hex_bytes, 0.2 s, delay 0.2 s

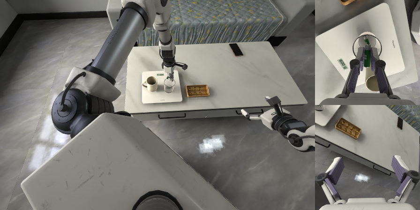R 431 512 246, -4 61 79, 82 -43 37, 96. L 90 692 533, 16 99 -6, -39 0 -92, 13. Camera 1338, 0 90 43, 100 0 0

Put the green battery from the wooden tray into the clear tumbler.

8008008008008008000007CB7FF936800800800FFF
